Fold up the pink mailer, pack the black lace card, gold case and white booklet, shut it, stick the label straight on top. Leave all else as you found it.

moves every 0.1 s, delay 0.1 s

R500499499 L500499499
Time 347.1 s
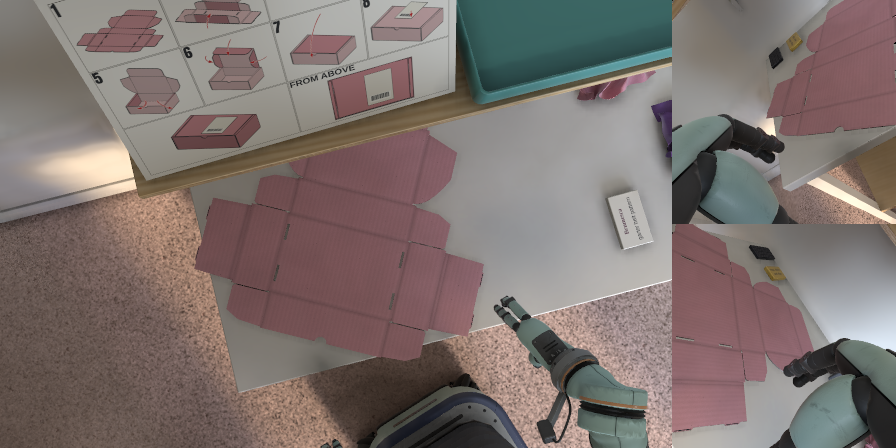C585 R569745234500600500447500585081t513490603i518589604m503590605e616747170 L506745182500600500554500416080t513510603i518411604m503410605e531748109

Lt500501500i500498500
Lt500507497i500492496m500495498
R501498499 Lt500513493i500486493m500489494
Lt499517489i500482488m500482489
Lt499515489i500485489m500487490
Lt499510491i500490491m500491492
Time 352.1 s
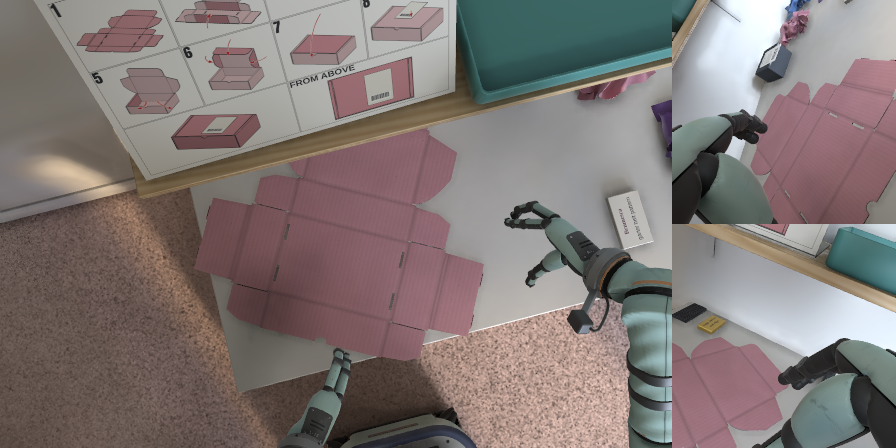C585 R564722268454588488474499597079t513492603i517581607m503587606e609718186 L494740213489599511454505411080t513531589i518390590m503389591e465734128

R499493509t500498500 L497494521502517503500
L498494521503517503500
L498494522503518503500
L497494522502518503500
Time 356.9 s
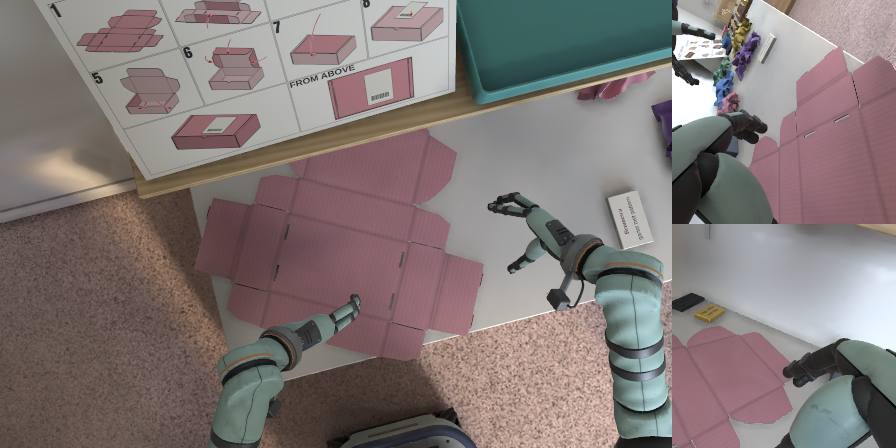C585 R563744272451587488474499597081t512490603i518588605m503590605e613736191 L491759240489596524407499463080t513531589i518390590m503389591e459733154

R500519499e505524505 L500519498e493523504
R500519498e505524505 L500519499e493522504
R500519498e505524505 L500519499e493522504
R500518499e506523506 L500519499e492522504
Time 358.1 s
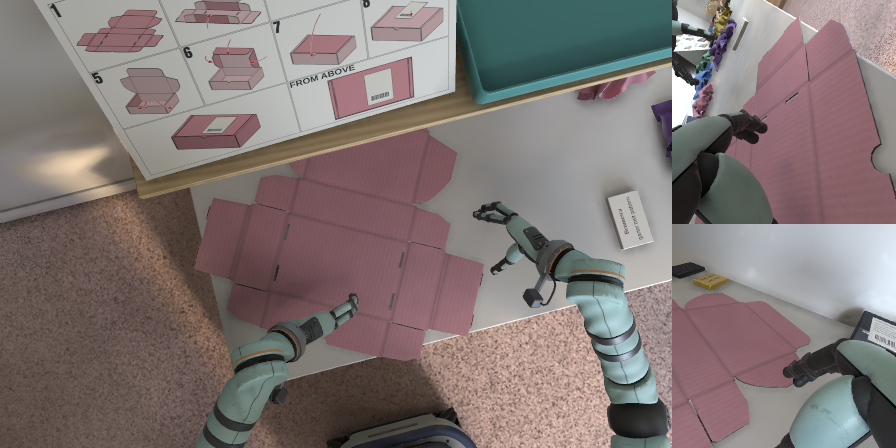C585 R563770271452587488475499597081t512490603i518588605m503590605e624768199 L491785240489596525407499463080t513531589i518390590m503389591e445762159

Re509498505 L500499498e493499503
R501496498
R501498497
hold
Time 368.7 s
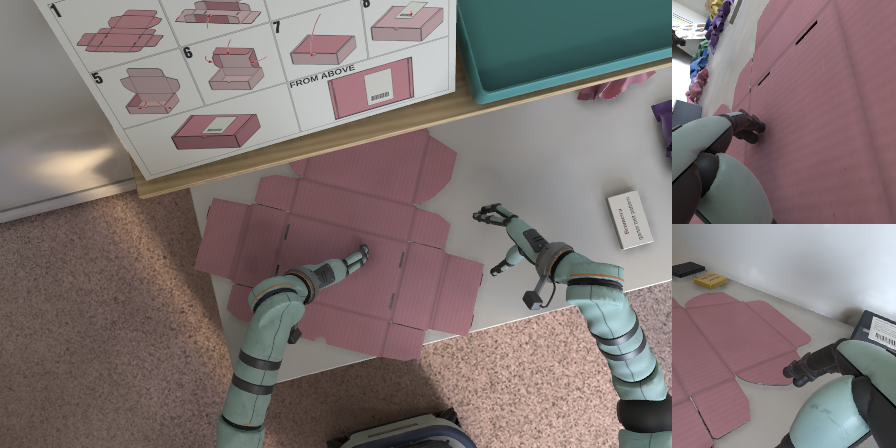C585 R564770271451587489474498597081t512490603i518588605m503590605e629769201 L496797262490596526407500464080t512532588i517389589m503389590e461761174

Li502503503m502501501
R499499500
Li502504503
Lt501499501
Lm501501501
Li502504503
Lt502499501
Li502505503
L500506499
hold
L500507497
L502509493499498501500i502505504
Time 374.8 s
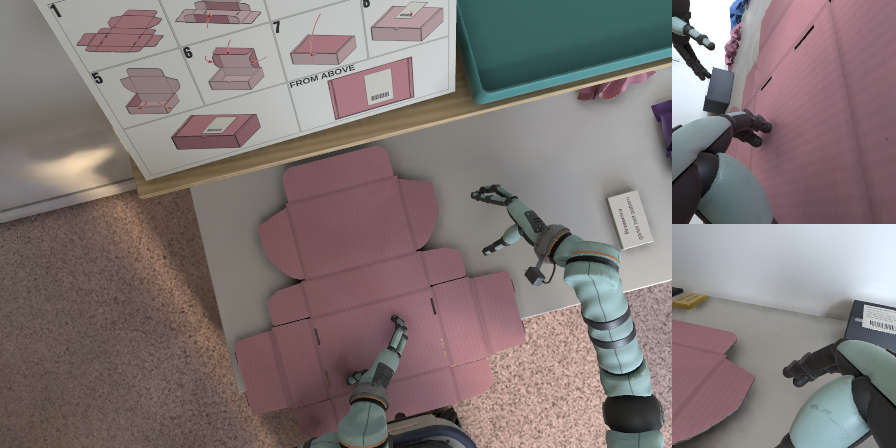C585 R563776282434575493485497599081t512490603i518588605m503590605e623773200 L517796224472589536437512423080t513532588i522393592m504393593e456784152

R489523524499509515500 L500506498508500501500i503508504
R480524519500508513500 L500506499505500500500i503507503
R472523512500507511500 Li502506503
R466518503500505508500 Li502505503
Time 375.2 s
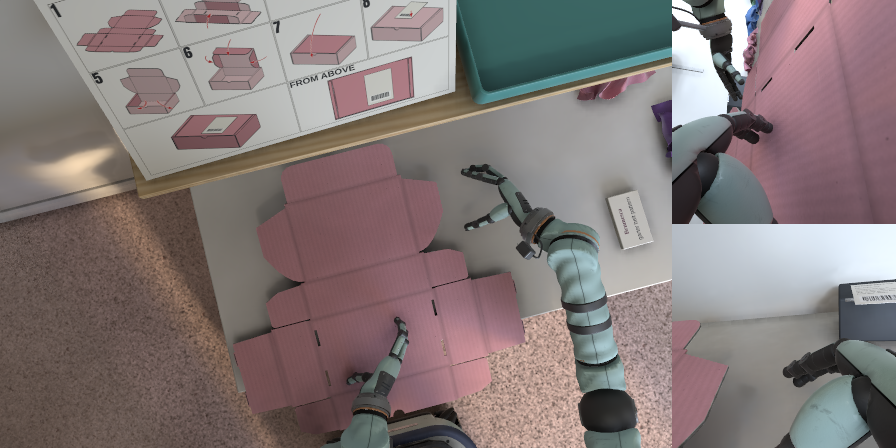C585 R557786292418558501498497600081t512490603i518588605m503590605e613777199 L517795224470583547436519425080t513531589i522393592m504390591e456785149

R463510497501503504500 Li501504503
R466501493501501501500 L499507500499499499500t512496502
R472494492501499500500 L499507500495499498500i500503502
R481487492500498499500 L500507501491499497500t511496502
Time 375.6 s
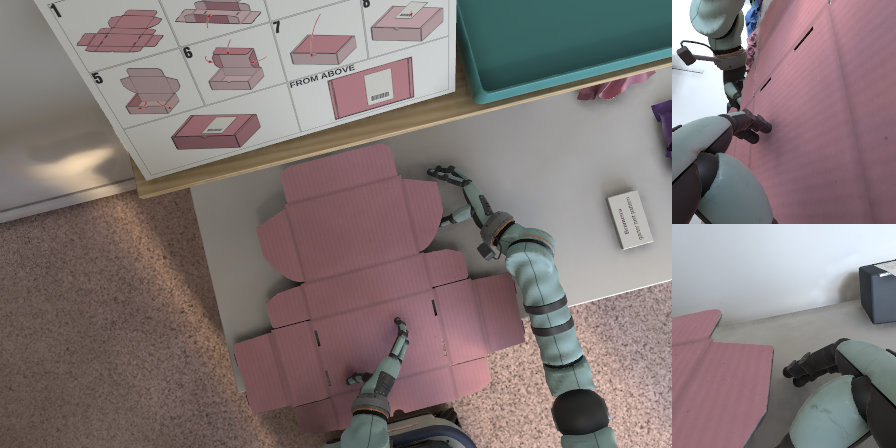C585 R542790292414551505503496600081t512490603i518588605m503590605e604779198 L517795224470584546436519425080t513531589i521393592m504390591e456785149

R490480491499497498500 L499507501487499496500i499503502
R496477489497496498500 L499508501485499495500t509496503i500503502
R499476485494496499500t502499500 L500508501485499496500t507497502i501503502
R501476480492495498500 L500507500487498498500
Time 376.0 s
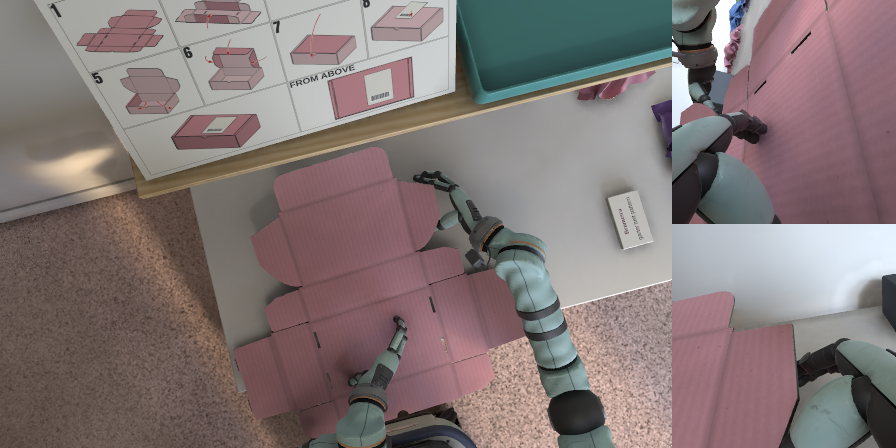C585 R537783288415553500499498600081t511490603i518588605m503590605e603779199 L517796224476592531437509423080t517530589i517390590m504390591e457783153

R502477474491494498500t504498500 L500507500490498499500t504498502m500500501
R504480467490494498500t506497499 Lt503499501i504505504
R506484462491495498500t508496499 L500507499496499502500t501499501
R508490459495497499500t508495498e515512487 Lt501499501
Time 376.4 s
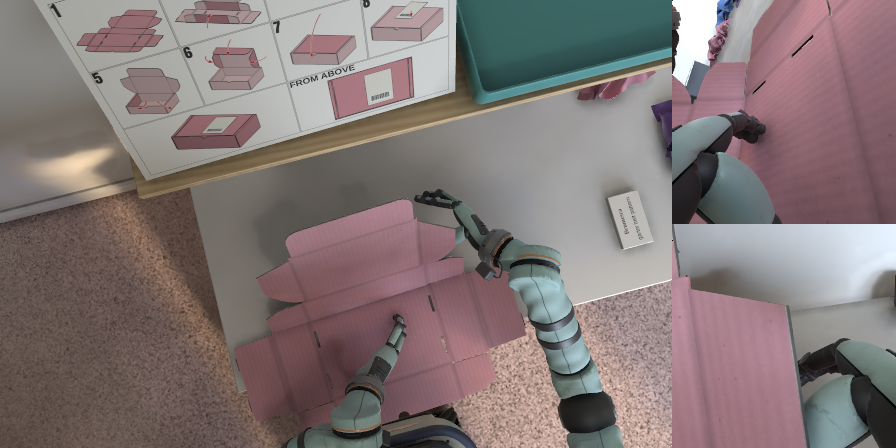C585 R538774276417555487491511599081t508493604i518588605m503590605e608778199 L517797223480596520437503422080t518530590i516390589m503389590e457782155

R510497458498498500500t507494498e516517481 Lt500499501i505504504m501501501
R510504458t505493498e517518477 Lt500499501
R509511460499499500500t503493498e516518474 Lt499498502
R507513468t501493498e512516476 Lt499498502i506504503
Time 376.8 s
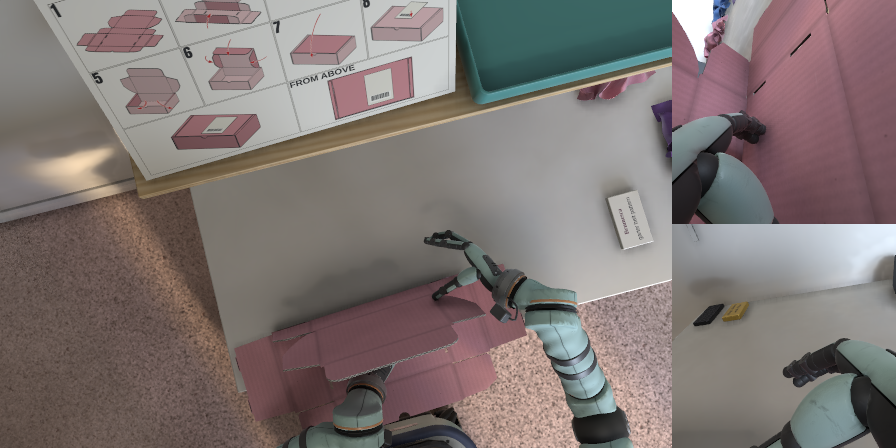C585 R542773258418555483489515598081t516492604i518588605m503590605e616785190 L517797223479596518438501422080t516531589i516390590m504389591e458782156

R505512477t499494498e507512481 Lt499498502
R502507489t496493497 Li506504503
R499501501t493491497 Lt500498502
R496495515t491490496 Lt500499501i504504503m499500499
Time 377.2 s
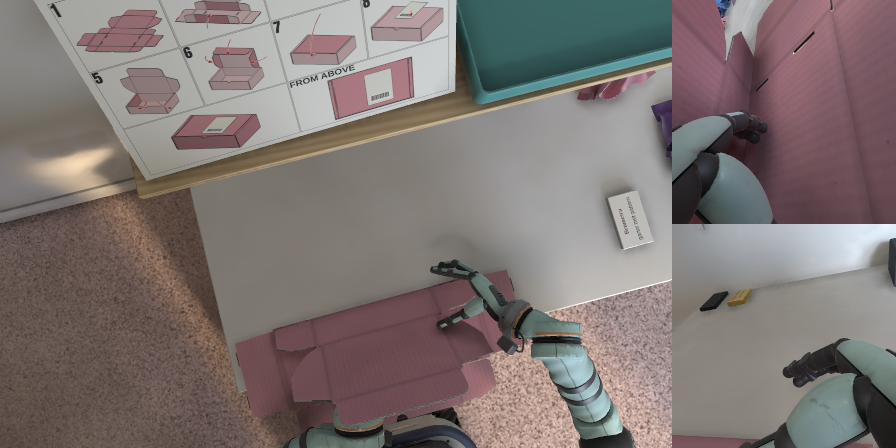C585 R545777248418555482489515598081t523493604i518588605m503590605e620790182 L517797223479596518438501422080t513531589i518390590m504390591e458782155

R493488528t488490496
R491487539t489494497
R490489546t491498498 Li503504503
R491497549502501500500t495501500
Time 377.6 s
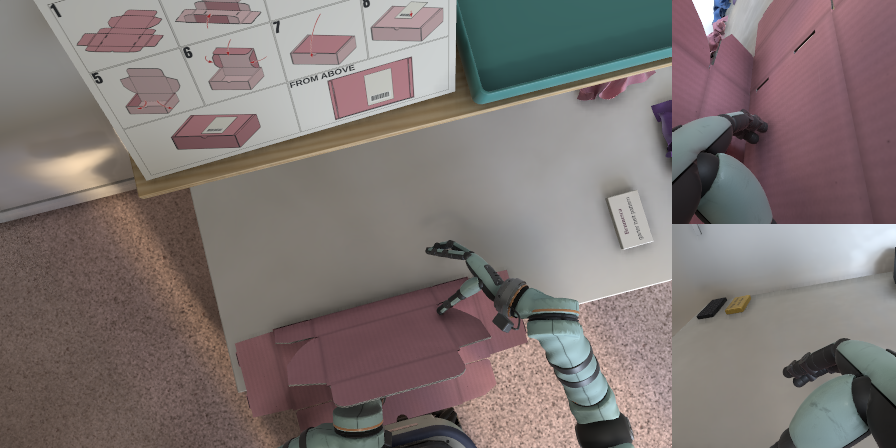C585 R542773258419555481488516598081t513484601i518588605m503590605e616785191 L517797223479596518438501422080t513531589i519390590m504390591e458782155

R494505548504502499500t497502501 Li502504503
R502510541506500498500t500503501
R511511532507497496500t501503501
R522508520505492494500t504503501e499486511
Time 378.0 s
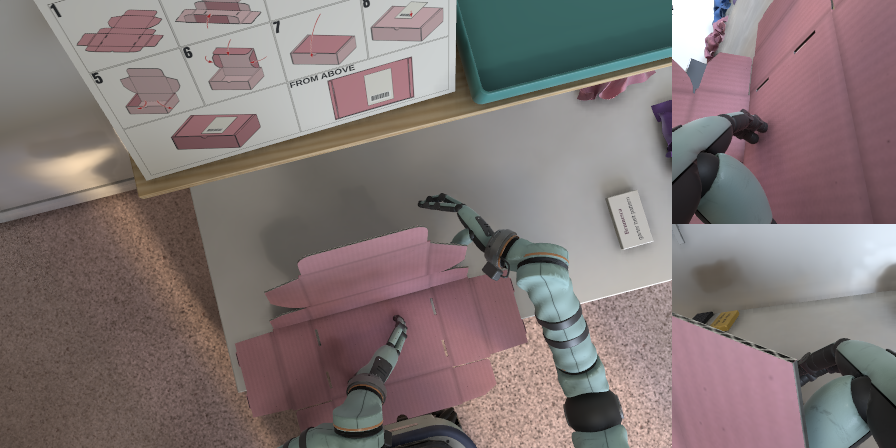C585 R540775278419557483487512599081t508486601i518588605m503590605e609776201 L517797223479596518438501422080t513531589i519390590m503390590e458782155

R529506510503488493500t504503501e506485511 Li502504503
R529504503503486492500t503502501e510483510 Lt500499501
R526502498503485492500e508483510 Li501504503
R519502494503484492500
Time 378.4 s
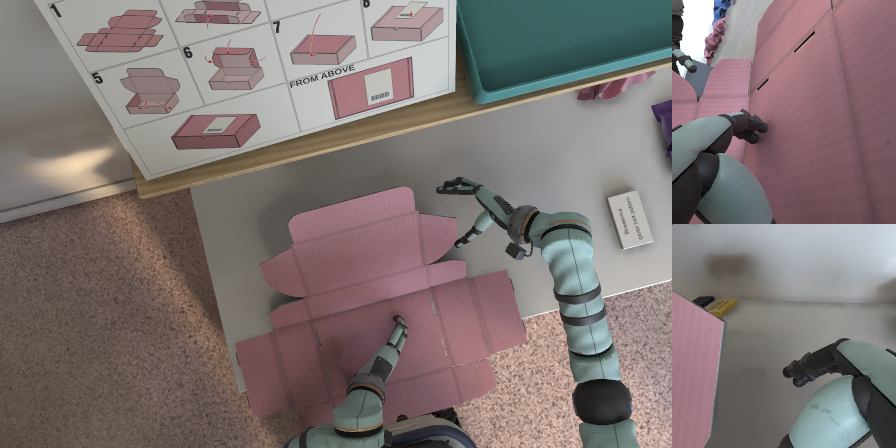C585 R551778283429565474472507596081t512489603i518588605m503590605e611769205 L517797223479596518438501422080t513531589i519390590m503390590e458782155

R512503490504484492500 Lt499500501
R507502488504484493500 L498505501
R505502489504485494500
R503502492503489495500 Lt498499500
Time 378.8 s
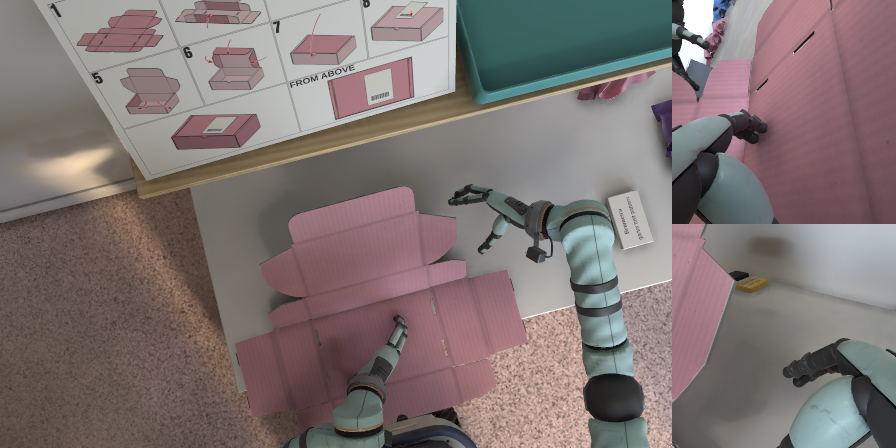C585 R558780279445574462450506586081t512490603i518588605m503590605e613765208 L517797223479596518438501422080t513531589i518390590m503390590e458782155

R501501494502493496500
hold
R500499499 Lt499499500i501504502
hold
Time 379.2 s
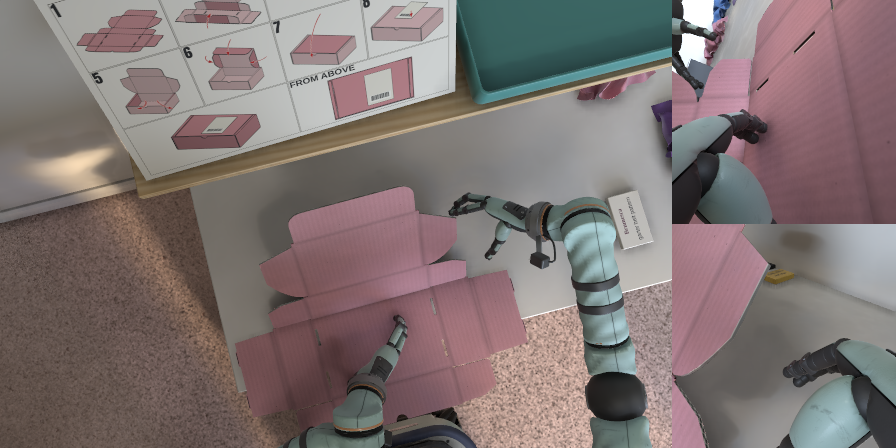C585 R559781276454579459440506580081t512490603i518588605m503590605e613764208 L517797223479596518438501422080t512531589i518390590m503390590e458782155

hold
L498505500t500499501
hold
Li501504504
Li500504504
hold
hold
hold
Lt500499502
hold
hold
Li501505504
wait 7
Lt500500501
Lt500500501
Lt500499500
